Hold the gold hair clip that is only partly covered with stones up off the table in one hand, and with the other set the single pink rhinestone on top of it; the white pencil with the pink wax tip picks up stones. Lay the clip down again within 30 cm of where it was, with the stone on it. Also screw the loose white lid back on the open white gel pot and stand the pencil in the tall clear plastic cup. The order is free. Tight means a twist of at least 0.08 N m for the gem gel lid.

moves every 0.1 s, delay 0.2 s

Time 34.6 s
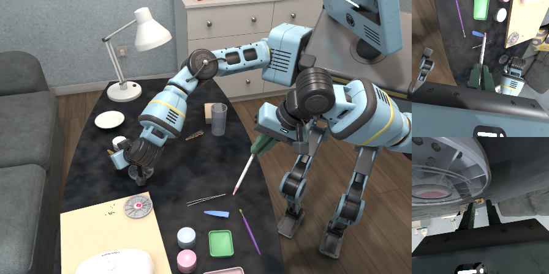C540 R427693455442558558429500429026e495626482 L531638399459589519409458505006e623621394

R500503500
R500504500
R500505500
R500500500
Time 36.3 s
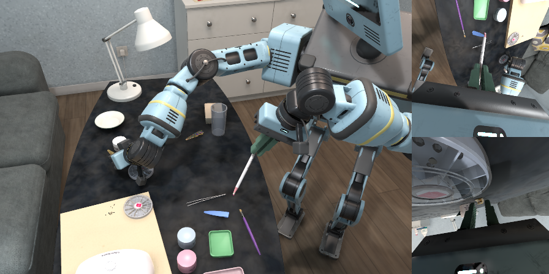C540 R427693455442558558429500429021e495626482 L531638399459589519409458505006e623621394

R500500500500500500495
hold
R500500500500500500497
hold
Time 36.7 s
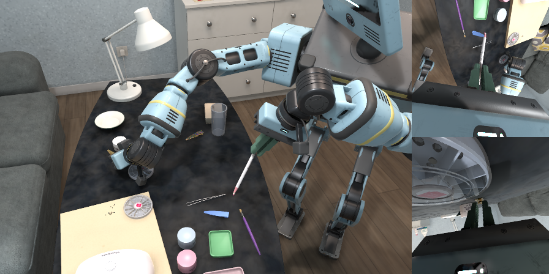C540 R427693455442558558429500429011e495626482 L531638399459589519409458505006e623621394

R500500500500500500497
hold
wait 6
R500484500501499500500e497493507
R501468499503496497500e495485514
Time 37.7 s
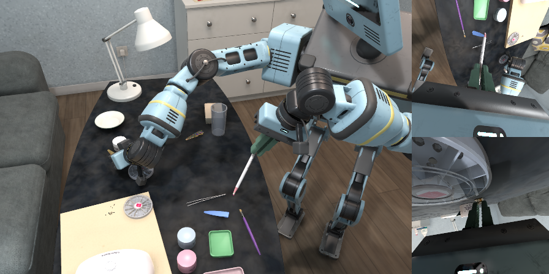C540 R427693455442558558429500429008e495626482 L531638399459589519409458505006e623621394

R505466498510486490500
R510475497517475483500
R515484496522470481500
R518487494523469481500
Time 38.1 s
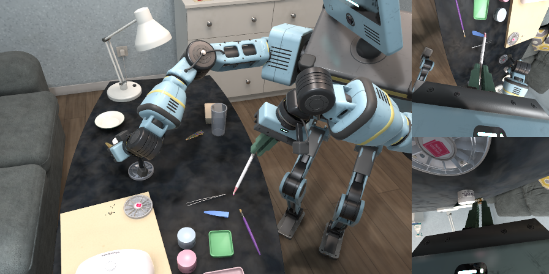C540 R428682455440558556437509423008e494620487 L531638399459589519409458505006e623621394

R520490494524469481500
R521492494525469482500
R521494494525468484500e500487511
R521495494526469485500
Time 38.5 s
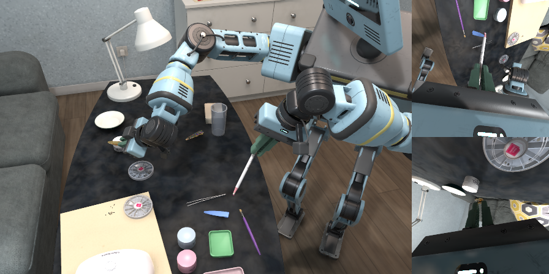C540 R435676453433559546483549414008e493610494 L531638399459589519409458505006e623621394

R522496494527469486500
R522496493527468487500
R522498493527469489500e500494509
R522499494528469490500e498499509
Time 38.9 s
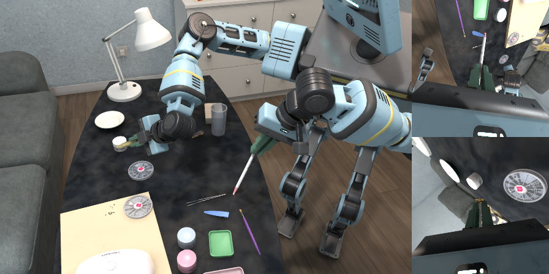C540 R444674450427559536533575443008e494604498 L531638399459589519409458505006e623621394

R521500494529469491500
R521499493529469492500e501495503
R522501493530469493500e500498503
R521503494530470495500e501498500
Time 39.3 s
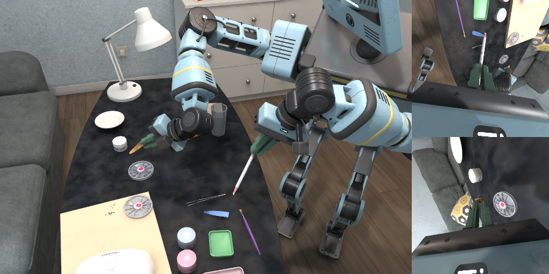C540 R454673448422558524560580498008e495601501 L531638399459589519409458505006e623621394

R519503494530470496500e500501500
R519503493530469497500e501499499
R518505494530470498500e500502498
R517507494530471499500e500502497
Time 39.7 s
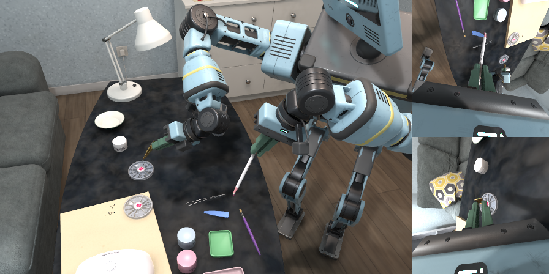C540 R463674445419556513553562558008e495600501 L531638399459589519409458505006e623621394

R514510495530472500500e498507498
R510512495528473502500e498506498
R505513496523478502500e500503495
R501511497517484502500e499504497
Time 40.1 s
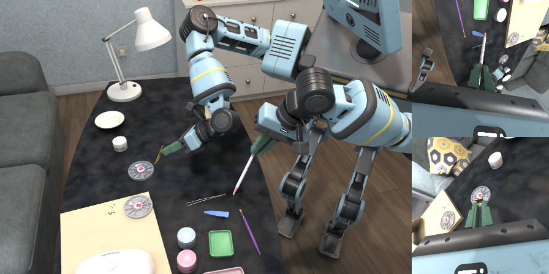C540 R470678442416554501514521597008e494602500 L531638399459589519409458505006e623621394

R500507499510492501500e498504500
R499503500
R499500500500500500500
R500500500
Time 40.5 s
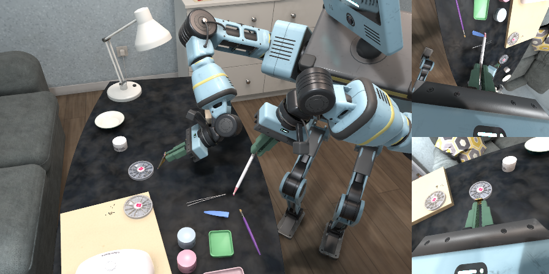C540 R471682441415553495495500600008e494603499 L531638399459589519409458505006e623621394

hold
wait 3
R496502500
R493504499
R494505500
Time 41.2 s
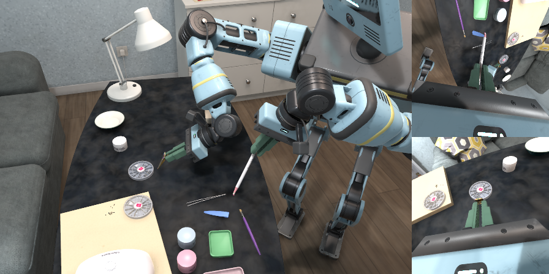C540 R471682441415553495495500600008e494603499 L531638399459589519409458505006e623621394

R496504500500500500504
hold
R500501500
R503502500500500499500
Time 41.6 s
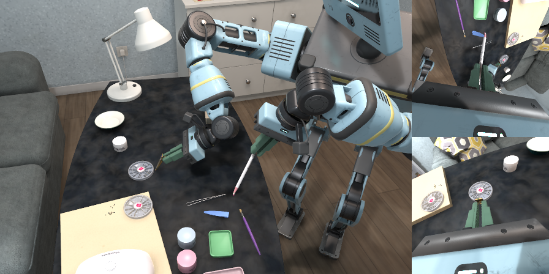C540 R468683441415553495495500600010e494604499 L531638399459589519409458505006e623621394

R506503500500500498500
R509504500500500496500
R510505500501500495500
R509506501501500493500
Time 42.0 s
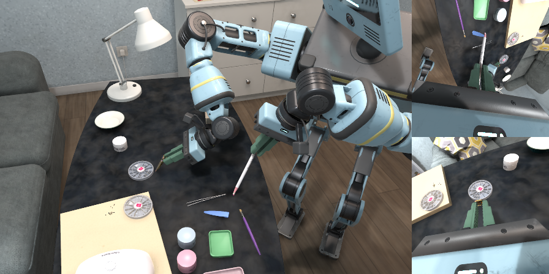C540 R469684441416554495495500600012e494605499 L531638399459589519409458505006e623621394

R509508501500499492500
R509509501500500492500
R508509500501500492500
R507509500501500492500
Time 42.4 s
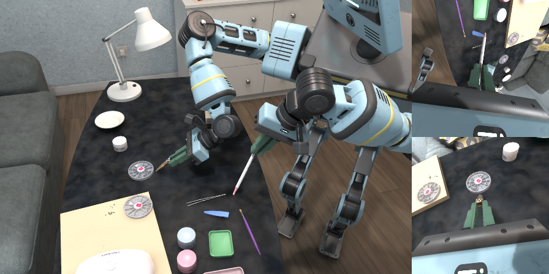C540 R474687441422562495494500600012e493605500 L531638399459589519409458505006e623621394

R505509500500500492500
R503508500500500493500
R502506501500500495500
hold
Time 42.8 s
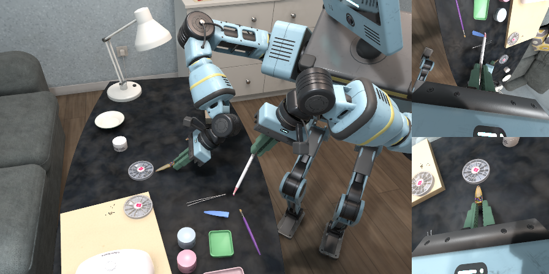C540 R477691441430571496494500600012e492606502 L531638399459589519409458505006e623621394

R501501500500500499500
hold
hold
hold
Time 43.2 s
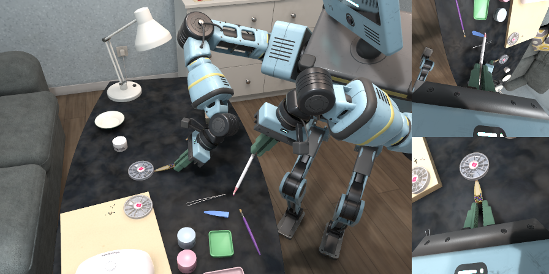C540 R477692442433574496494501600012e492606503 L531638399459589519409458505006e623621394

hold
hold
R500500500500500500518
hold
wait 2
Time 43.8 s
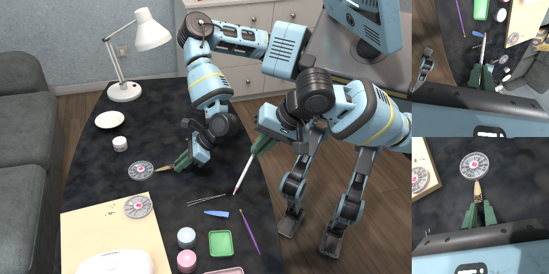C540 R477692441433574496494501600029e492606503 L531638399459589519409458505006e623621394

R500495500500500499500
R499487500501500497500
R496484500501500494500e498496517
R493489500501500489500
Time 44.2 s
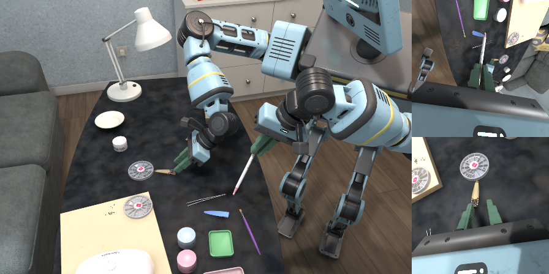C540 R477690441435576496494500600030e492605504 L531638399459589519409458505006e623621394

R493496501501500488500
R494499500501500489500
R496500499500500493500
R498501499500500497500
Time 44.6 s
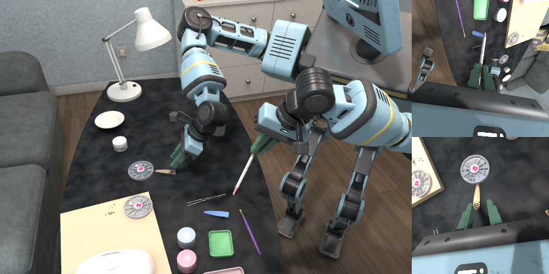C540 R475687441446584497494500600030e491605510 L531638399459589519409458505006e623621394

R500501500500500499500
hold
hold
hold
hold
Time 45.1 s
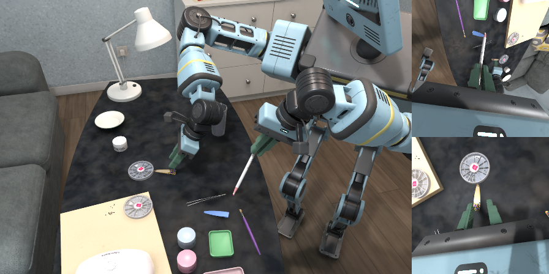C540 R474687441450587497494500600030e491605512 L531638399459589519409458505006e623621394

hold
R500501500500502500496
R500502498500505500500
R500503497500507500500
R499504497500508500500
R499504497500508500500
R500504496500508500500
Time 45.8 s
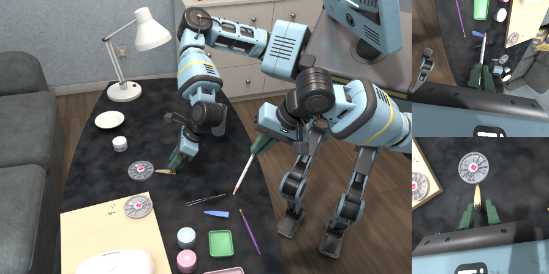C540 R474688441450587500500500600026e491605509 L531638399459589519409458505006e623621394

R500504497500508500500
R500504497500507500500
R500504497500506500500
R500505498500504500500
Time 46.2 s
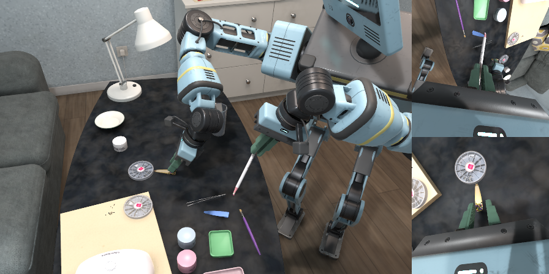C540 R474690439450587506512500599026e492606504 L531638399459589519409458505006e623621394

R499505499500502500500
R499505501
R500504501
R500504500
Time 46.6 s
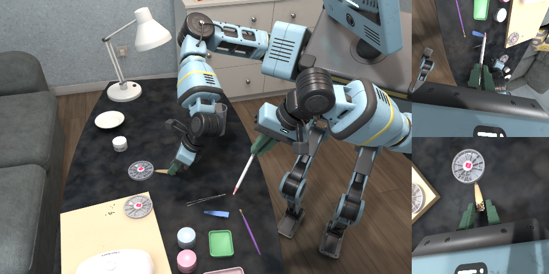C540 R474692438451587509519500598026e493606501 L531638399459589519409458505006e623621394

R500504500
R500504500
R500504500
R500503500
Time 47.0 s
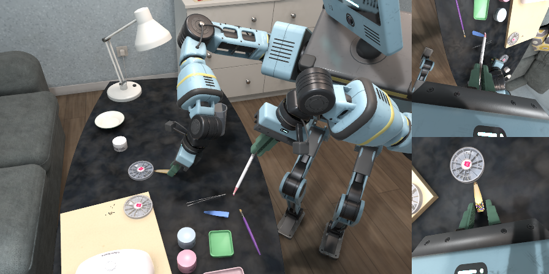C540 R474694438451587509519500598026e492607500 L531638399459589519409458505006e623621394

R500503500
R500504500
R500500500
hold
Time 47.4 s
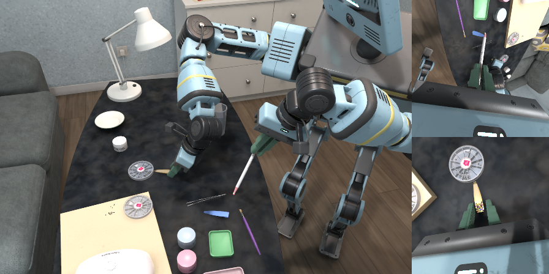C540 R474695438451586509519500598026e492608500 L531638399459589519409458505006e623621394

hold
hold
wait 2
R500500500500500500496
hold
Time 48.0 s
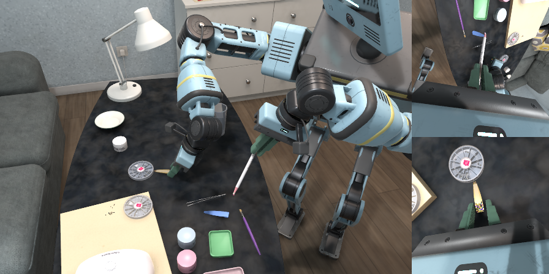C540 R474695439451587509519500598026e492607500 L531638399459589519409458505006e623621394

R500500499500500500496
hold
R501500500500500500496
hold
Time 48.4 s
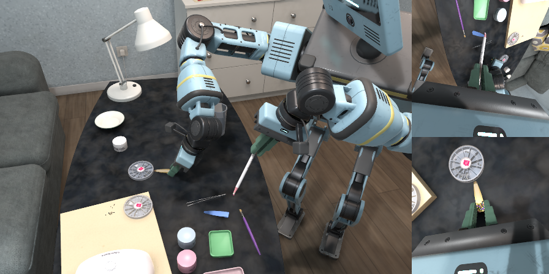C540 R474695438451587509519500598018e492607500 L531638399459589519409458505006e623621394

R500500500
hold
R500500500500500500496
hold
hold
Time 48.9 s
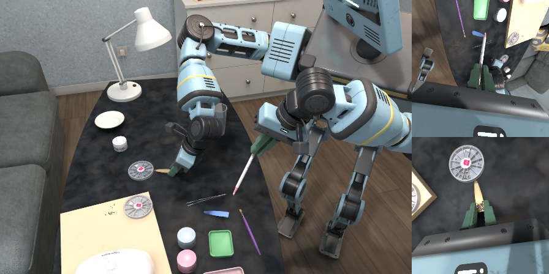C540 R474694438451587509519500598016e493607500 L531638399459589519409458505006e623621394

R499485501500499500500 L505497500500501500500
R500469502500496499500 L510494499500502500500
R506460506502485495500 L513491499500503500500
R512463508504474491500 L513491500500504499500
R516469505504468490500e497497540 L510492507500504499500
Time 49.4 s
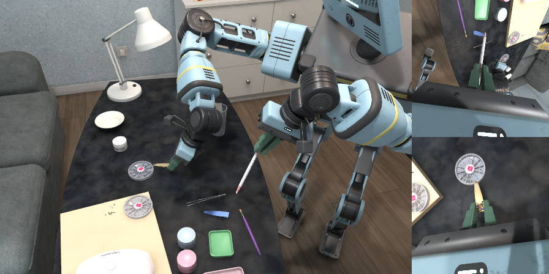C540 R474686439452587507514500599016e493604503 L533637398460589520410458506006e624621393

R520476500503466491500 L508494513500505499500
R524482497502465493500 L507494518501506499500
R526484494501465494500 L507493521501506500500
R526487492499465495500 L504495522500505500500
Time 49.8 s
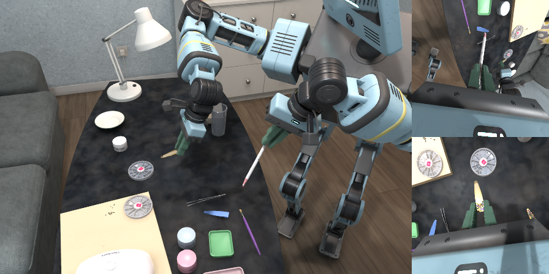C540 R482673440465593491466496594016e492602518 L537633402462590522410459513006e626620391

R527489490498465496500 L501498520500505499500
R528491489497464498500e498508510 L497500520501504499500
R528492487495464500500e497510509 L494502519501504500500
R527494486494465501500 L493504517500503500500
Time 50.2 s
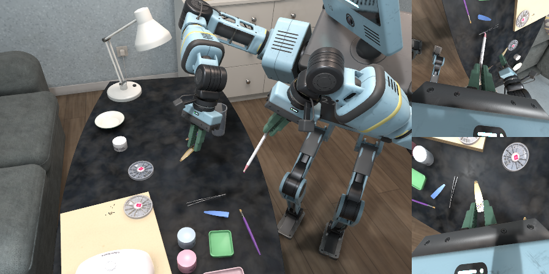C540 R493668437480595475423501564016e492603526 L539632411465590526411459519006e625620392

R527496485493465501500 L493504515500503500500
R526498483492467502500 L493505512
R523501483491471503500 L493505509
R518503483492476503500 L493505508500501500500
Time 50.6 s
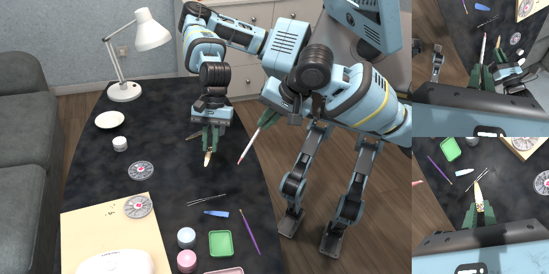C540 R506666430499591458401504512016e491607528 L535633419466590528412459523006e622620395

R513504485494482503500 L494505507
R506504491496491502500 L496503504
R502502497
R500500500500500500500
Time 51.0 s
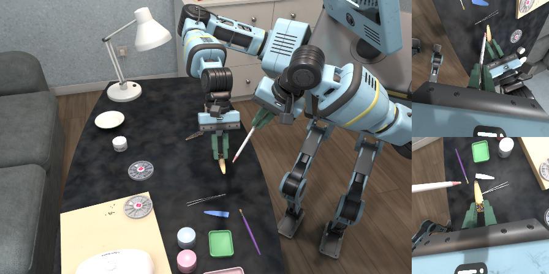C540 R512667424507587451401500486016e490608526 L533635421466590528412459524006e620621397

hold
hold
hold
hold
hold
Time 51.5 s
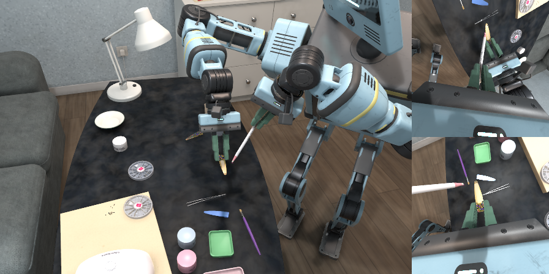C540 R512667424507587450401500485016e490608526 L533635421466590528412459524006e620621397

Le502498499
Le505487497
L500500500e508479496
Re500500500 L500500500e510477497
Le508477499
Le508478500
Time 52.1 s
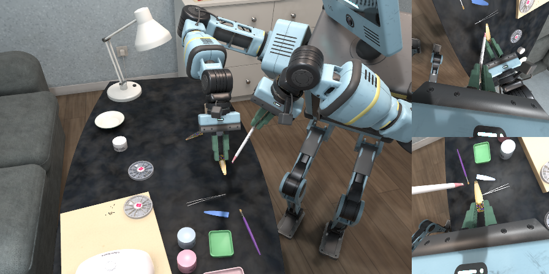C540 R512667424507587450401500485016e490608526 L533635421466590528412459524006e622616396

L500501500e507477502
Le506476504
Le506478505
L500500499e503483505
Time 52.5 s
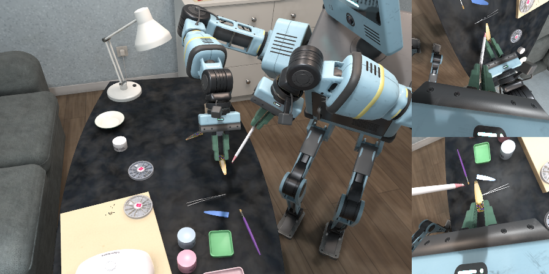C540 R512667424507587450401500485016e490608526 L533635422466590528412459524006e625606396

L498502500
L497504500
L496505501
L496504501
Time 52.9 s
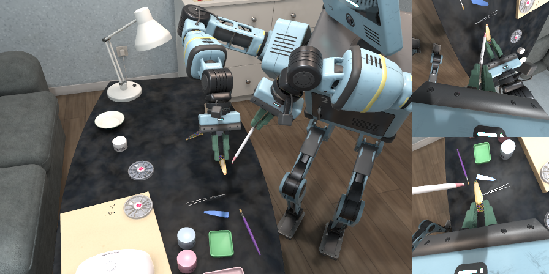C540 R512667424507587450401500485016e490608526 L533635421466590528412459524006e627600398

L496503501
L496503500
L496504500
L496504501
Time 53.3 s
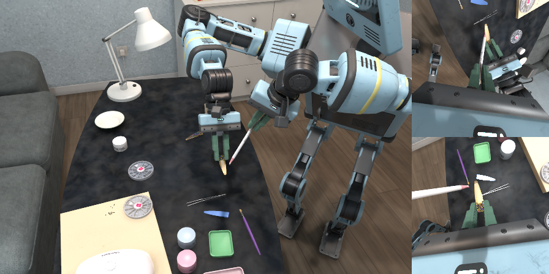C540 R512667424507587450401500485016e490608526 L531637422466590528412459524006e625601399

L496504501
L496503500
L497503500
L497504501
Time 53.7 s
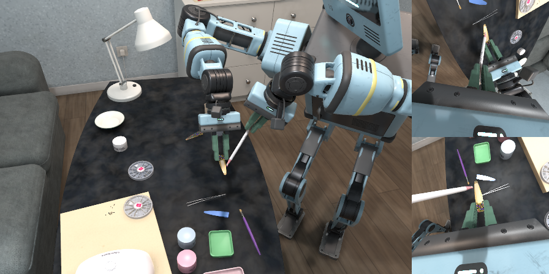C540 R512667424507587450401500485016e490608526 L529639422466590528412459524006e624602400

L498504501
L498504501
L499503501
L499502501
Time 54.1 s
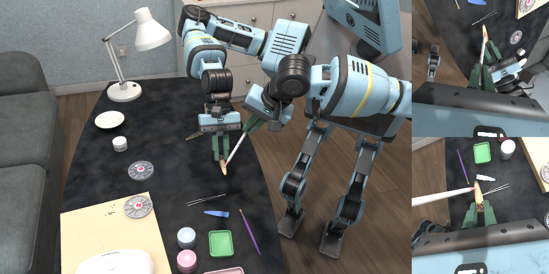C540 R512667424507587450401500485016e490608526 L528640422466590528412459524006e623603400

L499502501
L499502501
L499502501
L499502501e500494503
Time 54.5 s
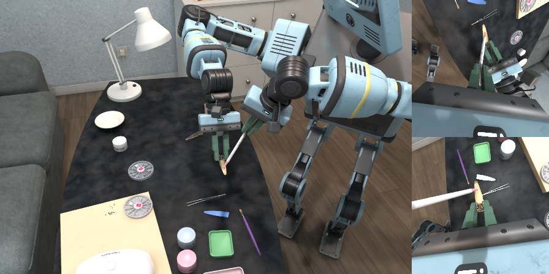C540 R512667424507587450401500485016e490608526 L527641423466590528412459524006e622603401

L500500500e500500500
hold
hold
hold
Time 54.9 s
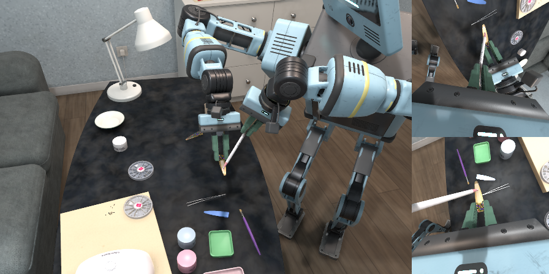C540 R512667424507587450401500485016e490608526 L527642423466590528412459524006e622603401

hold
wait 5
L500498500
L500495500e499494503
L500492500e500492504
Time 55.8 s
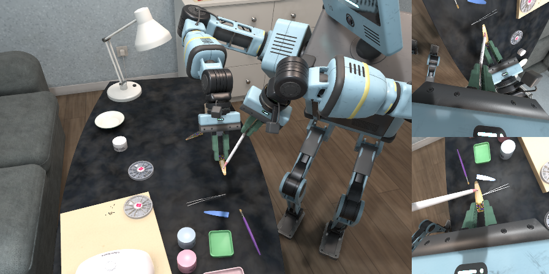C540 R512667424507587450401500485016e490608526 L527642423466590528412459524006e622603401

L500492500e500490505
L500495500
hold
hold
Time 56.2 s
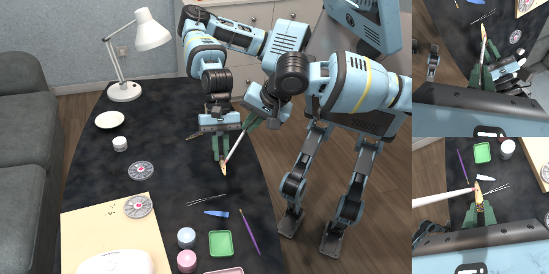C540 R512667424507587450401500485016e490608526 L527639423466590528412459524006e622600402

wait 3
R490515498501503500500 L503492502
R478528496502507500500 L506485503
R460530501503514499500 L504488502
R446522507503520499500
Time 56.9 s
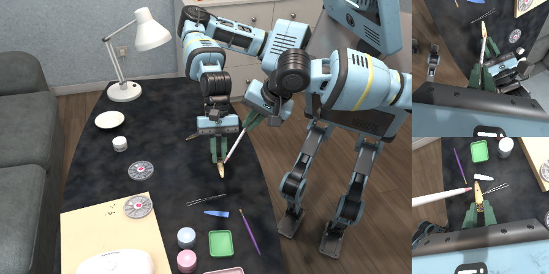C540 R509671423506587451401500488016e490608525 L528636423466590528412459524006e622599403

R436515512503522500500 L500500501
R435509514503522500500
R435505516502522500500e499507508
R435504517501522501500e499507507
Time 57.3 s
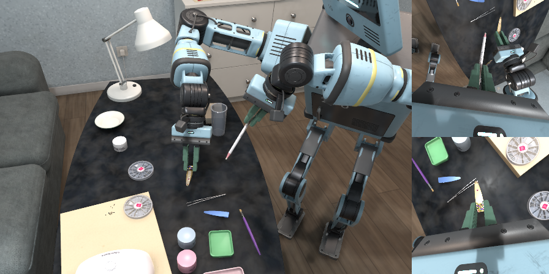C540 R483680427492589456402501520016e489612527 L529634424466590528412459524006e623598403

R436503518501522502500e499506503
R435503518500522502500
R436505518499522502500
R436506518499523502500
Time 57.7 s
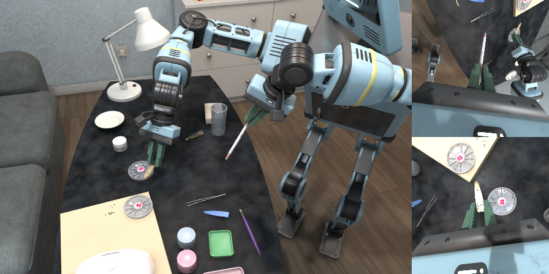C540 R458681434479590461412500547016e489614528 L529634424466590528412459524006e623598403

R440510518498522502500
R448515515497520503500
R461521512497517503500
R477522507498513502500
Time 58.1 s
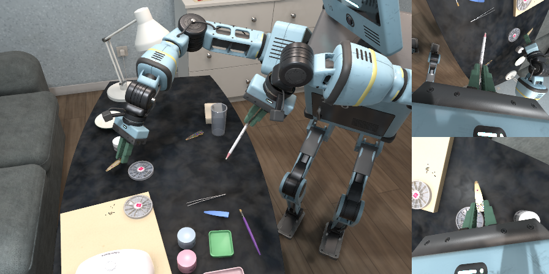C540 R432685441466588468432500573016e488616525 L529634424466590528412459524006e623598403

R490514502499507501500
R498505500
hold
hold
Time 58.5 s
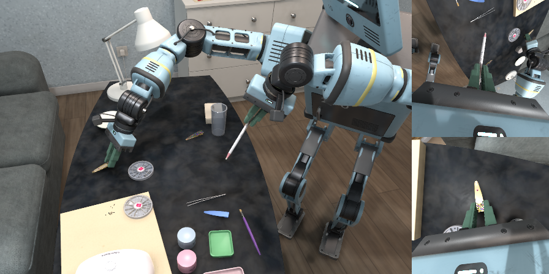C540 R423692444459587472444500583016e488618519 L529634424466590528412459524006e623598403

hold
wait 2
R500502500
R500504500
R500504500
